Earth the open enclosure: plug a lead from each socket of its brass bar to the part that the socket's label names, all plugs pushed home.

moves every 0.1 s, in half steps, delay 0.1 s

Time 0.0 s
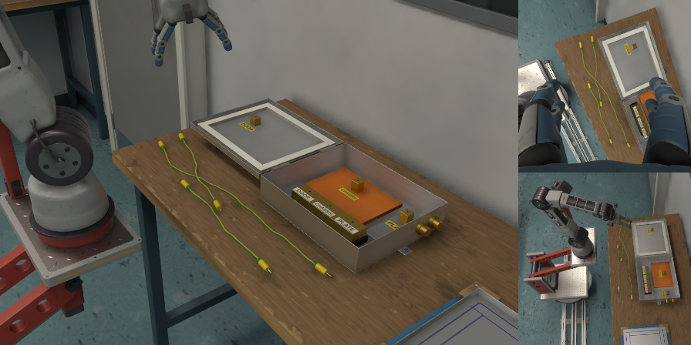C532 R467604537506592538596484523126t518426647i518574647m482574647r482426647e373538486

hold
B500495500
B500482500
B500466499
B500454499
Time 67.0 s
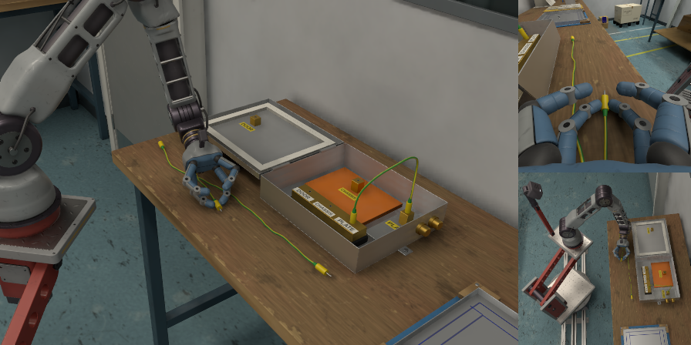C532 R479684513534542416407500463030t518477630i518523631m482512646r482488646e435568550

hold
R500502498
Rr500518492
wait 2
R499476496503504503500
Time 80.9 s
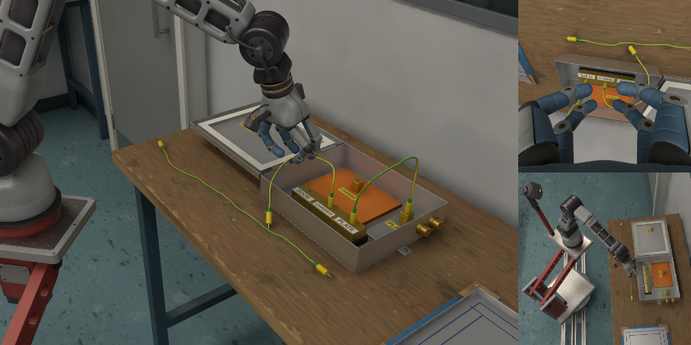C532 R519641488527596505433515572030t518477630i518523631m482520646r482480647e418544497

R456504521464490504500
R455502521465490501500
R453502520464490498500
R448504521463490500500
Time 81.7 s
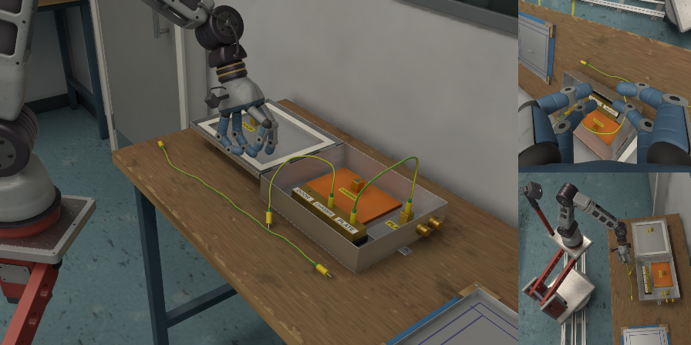C532 R499645496529587460424546545030t518477630i518523631m482520646r482480647e403538508

R486596509482498498500
R499594506490498498500
R510584502496500499500
R514568501498500500500
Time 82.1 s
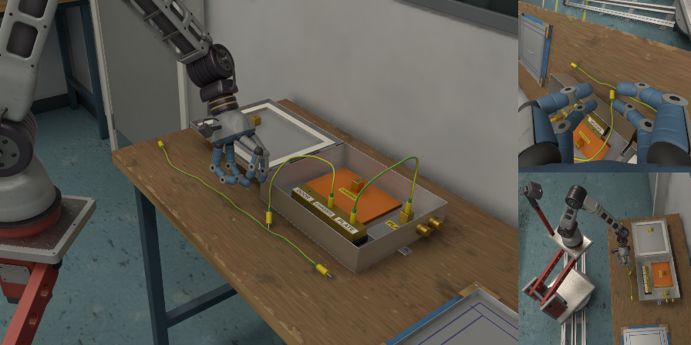C532 R497664497531581451424552538030t518477630i518523631m482520646r482480647e414542513

R518552500
R516536501
R510518500
hold
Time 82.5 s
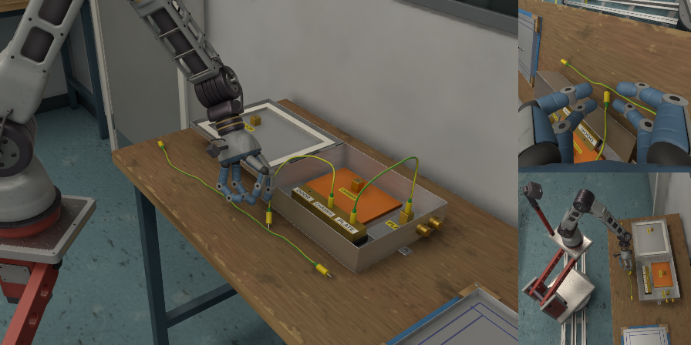C532 R500675497531581450424552538030t518477630i518523631m482520646r482480647e425548516

hold
hold
hold
R506512499504502499500
R515524499510502500500
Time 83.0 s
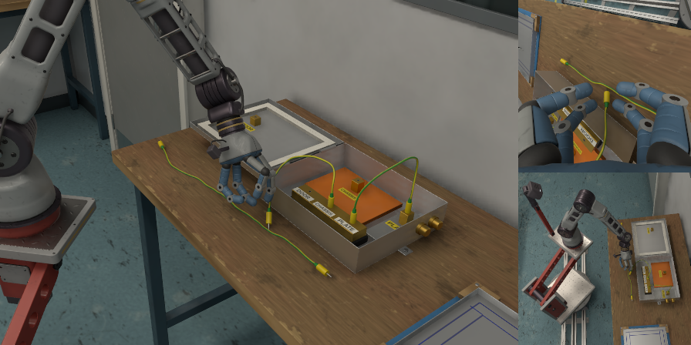C532 R500675497531581451424552538030t518477630i518523631m482520646r482480647e425548516

R518528500510502500500
R516526501508502500500
R516522503
R512516503
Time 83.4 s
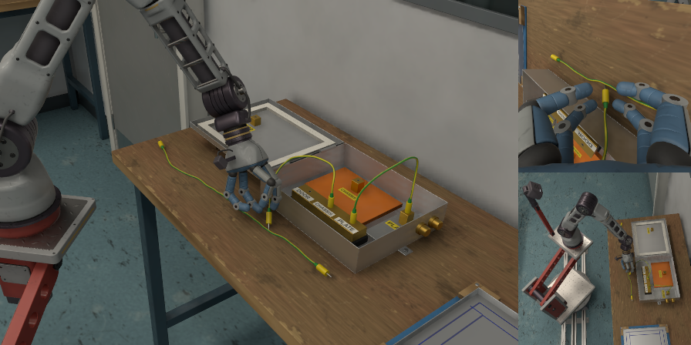C532 R504681498530584456425550543030t518477630i518523631m482520646r482480647e431552515

R505510503
hold
R502500500
hold
hold
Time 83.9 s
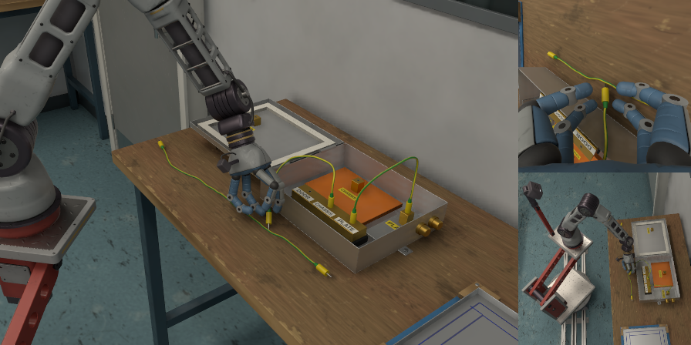C532 R505682498530584456425550543030t518477630i518523631m482520646r482480647e432552516

hold
Rm500483496r500517496
hold
Rm500485497
Rm500491498r500510497
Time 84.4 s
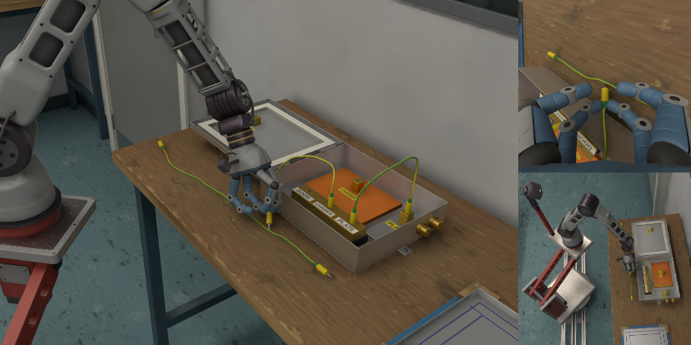C532 R505682498530584456425550543030t518477630i518523631m482510645r482490645e432552516

Rm500485495r500516495
Rm500480492r500520492
Rm500478490r500521491
Rm500476487r500524487
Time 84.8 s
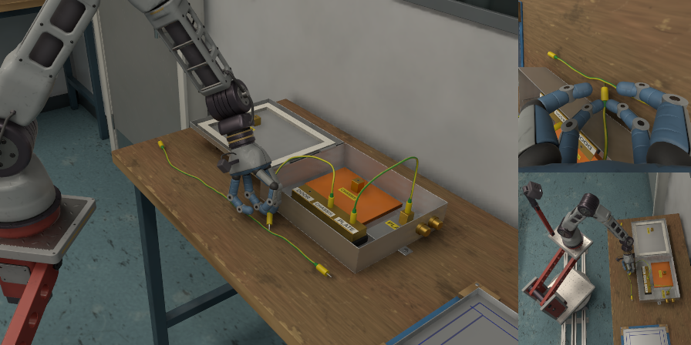C532 R505682498530584456425550543030t518477630i518523631m482509646r482491646e432552516

hold
hold
R500474502504504501500
R501446506508508500500
R508422512515516499500
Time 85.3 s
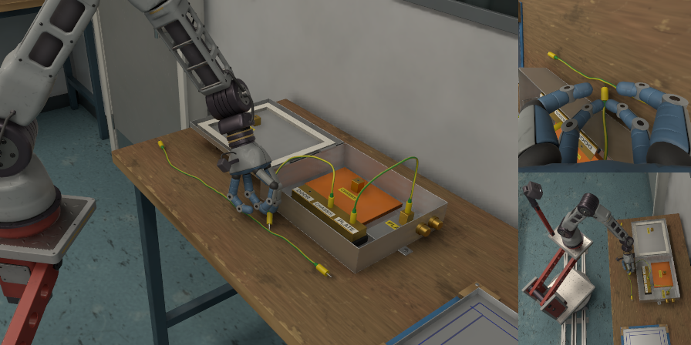C532 R505680498530585456425549544030t518478630i518523631m482508646r482491646e431552515

R517418516520522500500
R524424520524526501500
R530440521525528499500
R536452524526530495500
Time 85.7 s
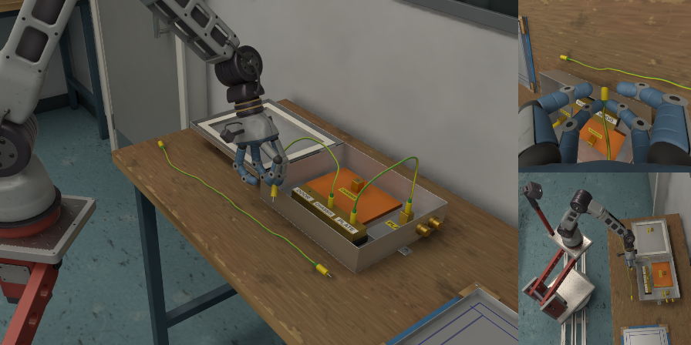C532 R508664502524590464433543561030t518478630i518523631m482508646r482491646e422546512

R539460527526530493500
R544466532524530491500
R550472535523530491500
R555478541523530489500
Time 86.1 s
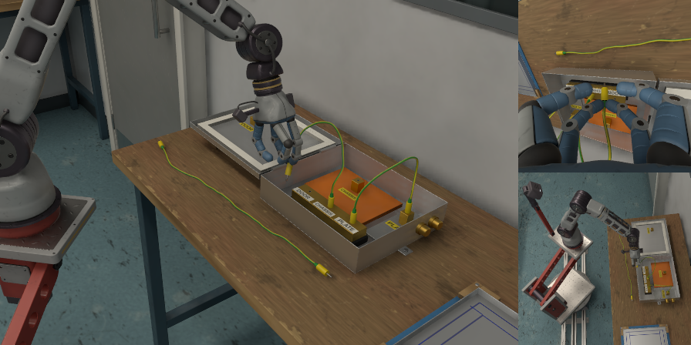C532 R518654509522595477454531583030t518477630i518523631m482508646r482491646e424547512

R559484541521528486500
R561490540520528484500
R561496538520530484500
R562502534518530481500
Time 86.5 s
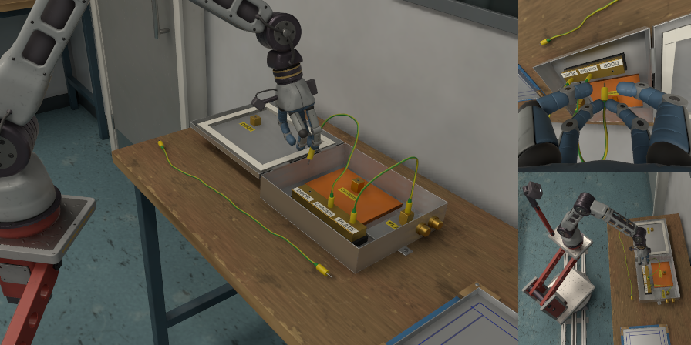C532 R529651517527595485473522594030t518477630i518523631m482508646r482491646e429550513

R563506530516530481500
R564510526516530481500
R560518523514530481500
R555528520513528478500
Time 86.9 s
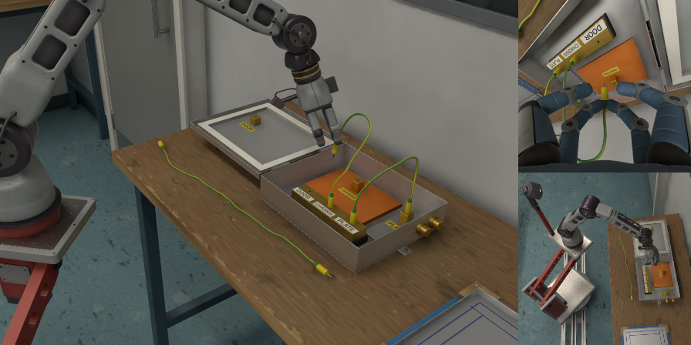C532 R544652523536593490498511599030t518477630i518523631m482508646r482491646e436555515

R551538517511528480500
R543548511508524483500
R531556509505518485500
R517550506505512489500
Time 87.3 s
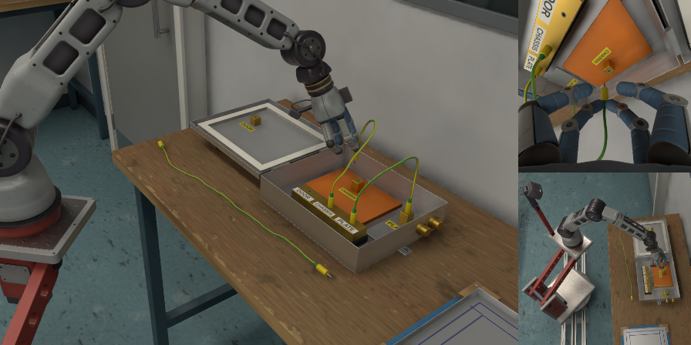C532 R555660527546588489519503598030t518477630i518523631m482508646r482491646e443562518

R507538504501508494500
R502520500
R500508500
hold
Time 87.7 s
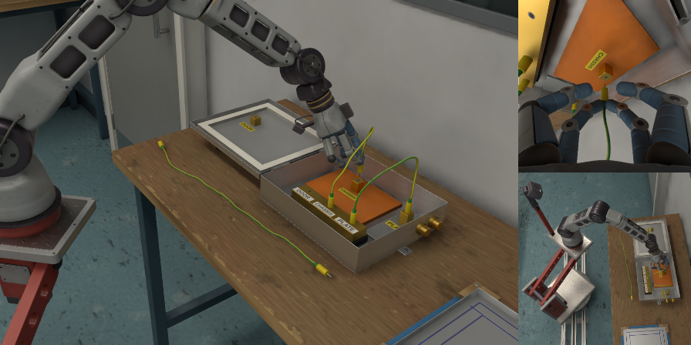C532 R557668528550586487526500597030t518477630i518523631m482508646r482491646e447565520

hold
hold
R497504503502500502500
R497510505503500507500
R499508506
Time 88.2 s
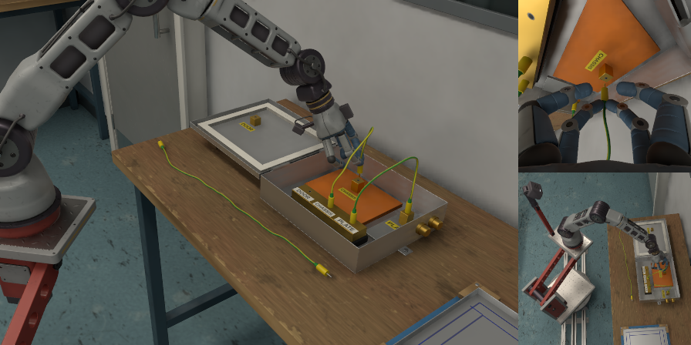C532 R557669528550586487526500597030t518477630i518523631m482508646r482491646e447566520

hold
hold
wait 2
R500502500
R502506500
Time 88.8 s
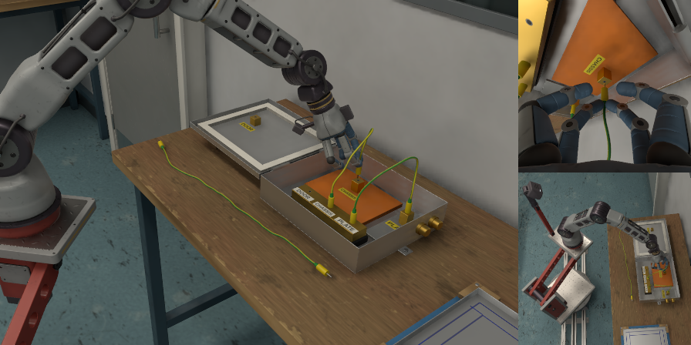C532 R557670529548587488525500597030t518477630i518523631m482508646r482491646e448566520

R504508501
R504504499
R504502499
R504504499
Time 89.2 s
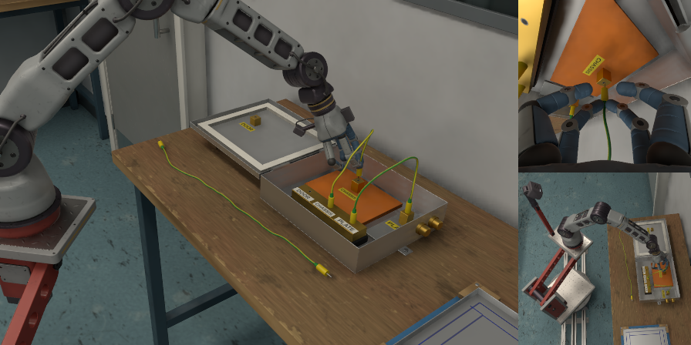C532 R557671529548587488525500597030t518477630i518523631m482508646r482491646e448567520

hold
hold
R500502500
R500506500
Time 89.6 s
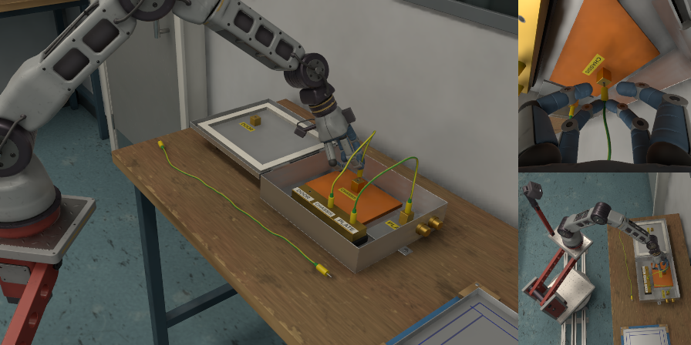C532 R558671529548587488525500597030t518477630i518523631m482508646r482491646e449568520

R500510500
R500510500
hold
R498508500
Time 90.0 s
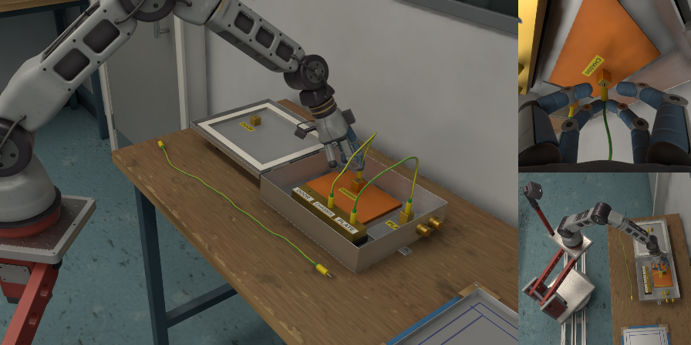C532 R558672529548587488526499597030t518478630i518523631m482508646r482491646e449568520

hold
hold
R500514500
R500520500
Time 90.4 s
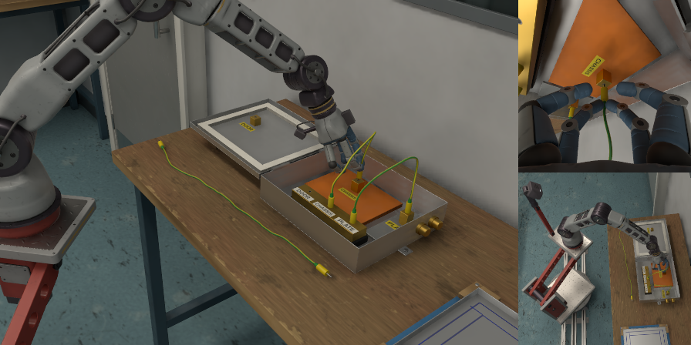C532 R558672529548587488525499597030t518477630i518523631m482508646r482491646e449568520

R500526500
R500530498m500490494r500511494
R502534498m500486491r500515491
R502538498m500482490r500520489
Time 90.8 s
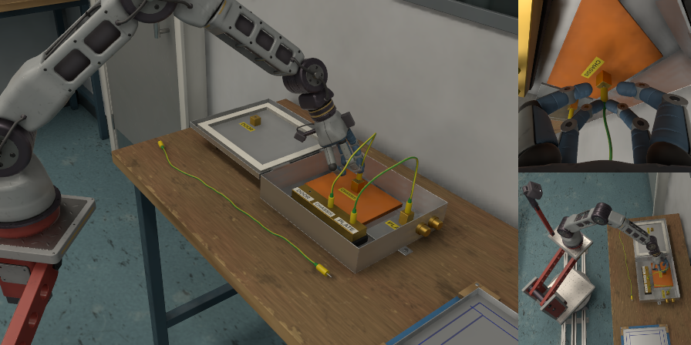C532 R558674529549586488525499597030t518477630i518523631m482509645r482491645e450569521

R500536500499500504500m500478488r500522488
Rm500480491r500520492
R498528500m500481493r500518494
R498520500
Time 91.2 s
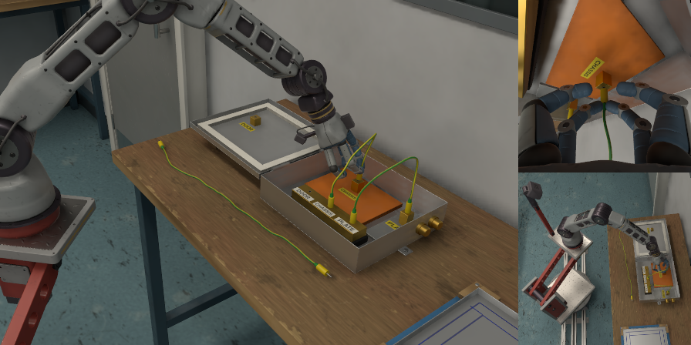C532 R559675529550586487525500597030t518477630i518523631m482508643r482490643e450569521

R498520500
hold
hold
R500526498
R503532497
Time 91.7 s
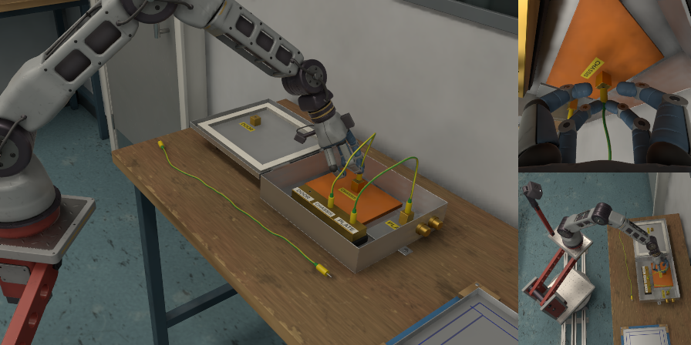C532 R559675529550586487525500597030t518477630i518523631m482508644r482490644e450569521

R503538497
R503542497
R502544498
R502542498
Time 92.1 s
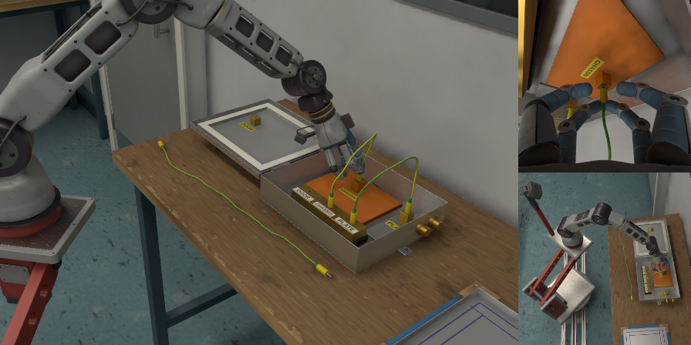C532 R559675529551585487525500597030t518477630i518523631m482507643r482489644e450569521

R500536498
R501530496
R501528496
hold
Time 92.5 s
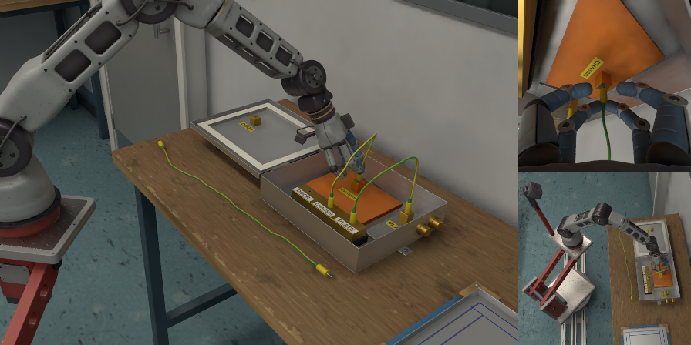C532 R559675529550585487525500597030t518477630i518523631m482507643r482489644e450569521

hold
R503534497
R507540495
R507546495
R507550495
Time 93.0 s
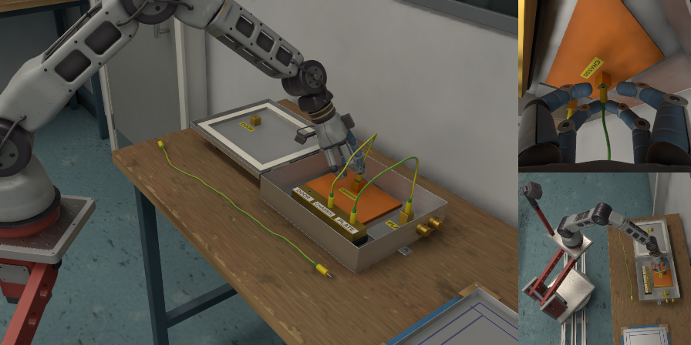C532 R559675529550585487525500597030t518477630i518523631m482507643r482489644e451570521

R505552495
R505550495
R505544497
R503538497
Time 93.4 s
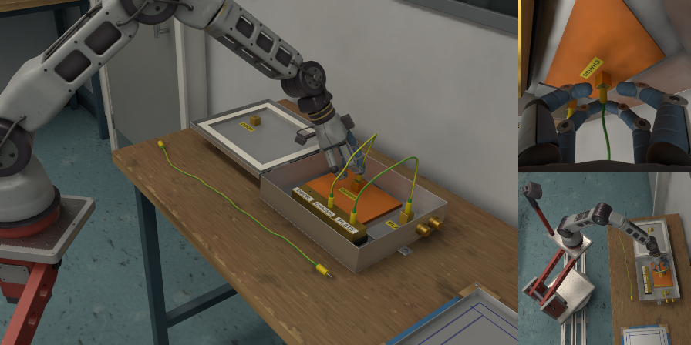C532 R559675529551585487525500597030t518477630i518523631m482507643r482489643e451570521

R503536497
hold
hold
R508542493
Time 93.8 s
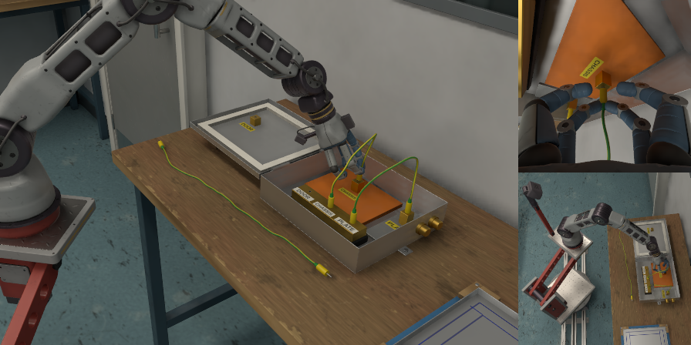C532 R559675529551585487525500597030t518477630i518523631m482507643r482489643e451570521

R511546494
R511550494
R507552495
Rm500499501r500505500
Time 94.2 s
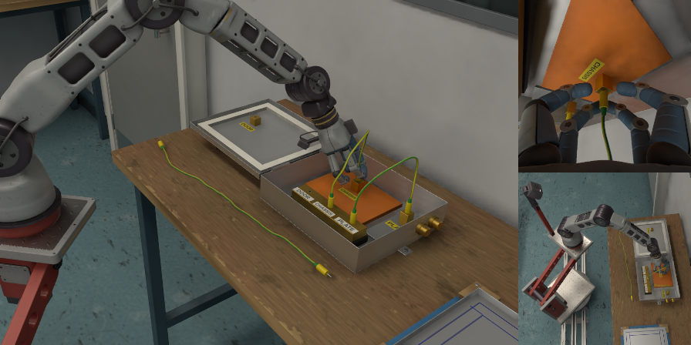C532 R561681528549586487526500597030t518477630i518523631m482504643r482493644e454573521

Rm500499500
R498502502r500505499
R496496501m500497500
Rm500495499
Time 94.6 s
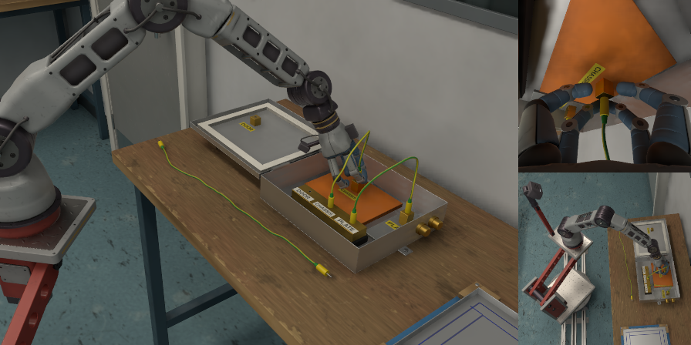C532 R561681528548587487525500597030t518477630i518523631m482505644r482493645e454573521

R498498502m500493498
Rm500490495
Rm500488493
Rm500504499r500490501
Rm500513500r500488501
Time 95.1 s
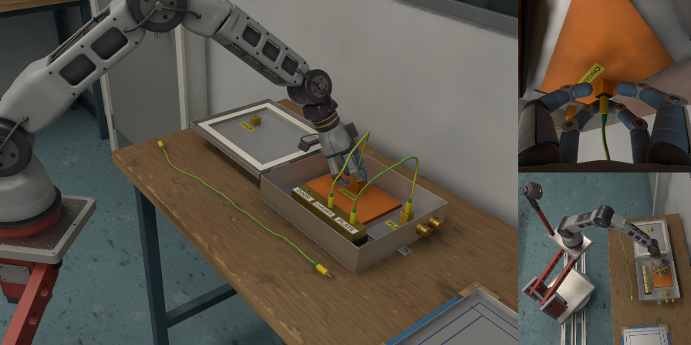C532 R561680528548587487525500597030t518478630i518523631m482505644r482491646e454573521

Rm500513499
Rm500514499
Rm500510502
Rm500504503
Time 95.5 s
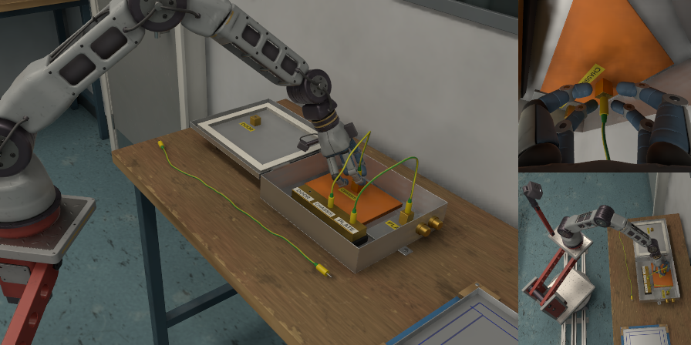C532 R560680528548587487525500597030t518477630i518523631m482520644r482481647e453573521

Rm500500503
hold
Rm500498500
hold
Rm500499500
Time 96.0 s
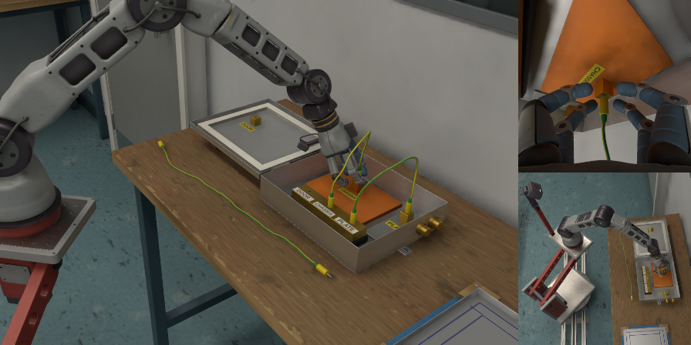C532 R560680528548587487525500597029t518478631i518523631m482520646r482481647e453573521

hold
hold
R498492500
R494482501
R492478500
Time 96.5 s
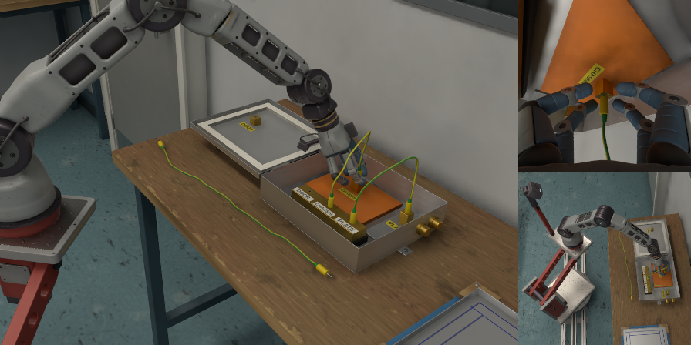C532 R560679528548587487525500597030t518477630i518523631m482520647r482481647e452572521

R493480503
R493480503
R494482501
R496488499
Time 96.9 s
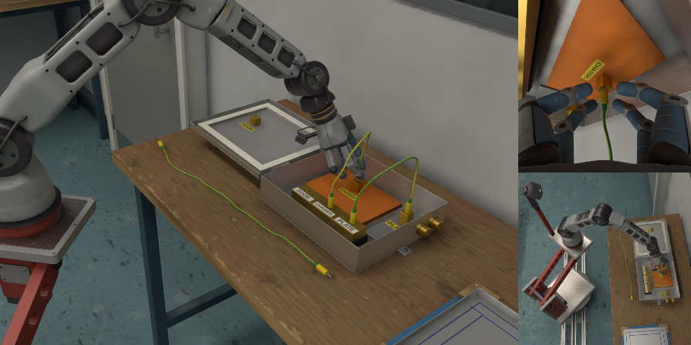C532 R558675528548587487525500597030t518477630i518523631m482520647r482481647e450569521

R498496500
hold
hold
Rm500492500r500508500
Rm500483496r500517496
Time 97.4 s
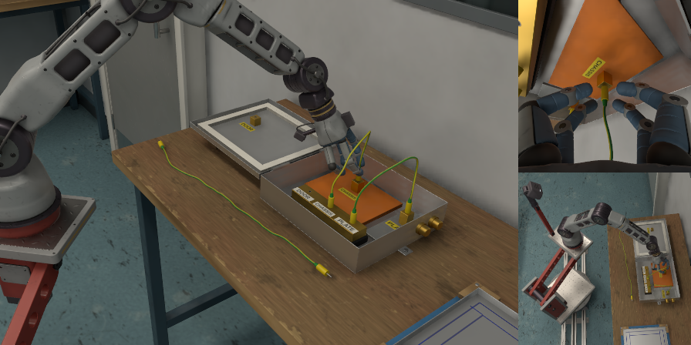C532 R558674528548587487525500597030t518477630i518523631m482520647r482481647e450569520

hold
hold
Rm500488496r500511496
Rm500482493r500517493
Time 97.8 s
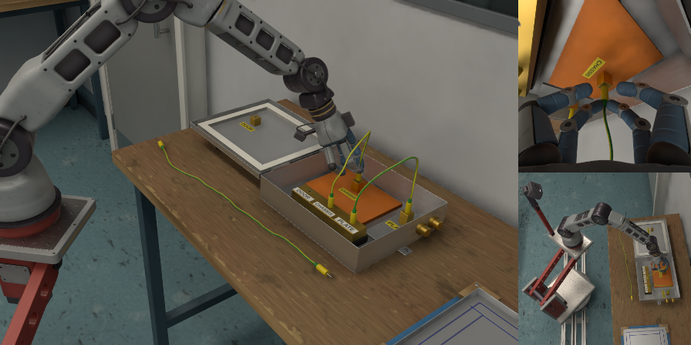C532 R558674528548587487525500597030t518477630i518523631m482509645r482491645e450569520

Rm500479491r500522490
Rm500478489r500523488
Rm500476487r500524487
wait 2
R500508500
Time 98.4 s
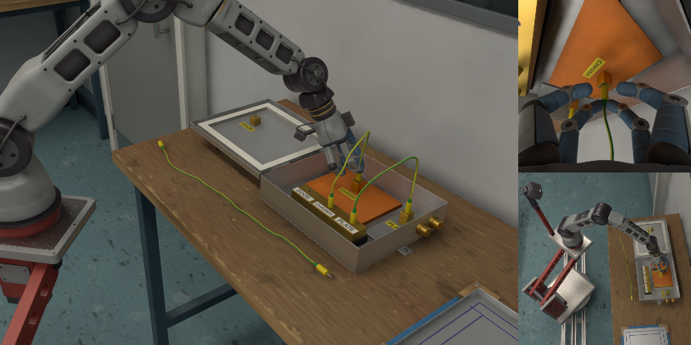C532 R558674528548587487525500597030t518477630i518523631m482509646r482491646e450569520

R500514500
R502520500
R502526498
R502528498
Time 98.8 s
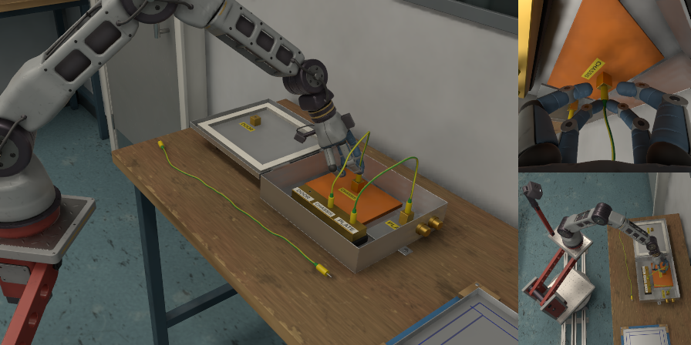C532 R558675528549586487525500597030t518477630i518523631m482508645r482491645e450569521

R500532498m500490496r500511496
R500536498m500486493r500516493
R500540498m500481491r500521491
R500540500m500480491r500520492
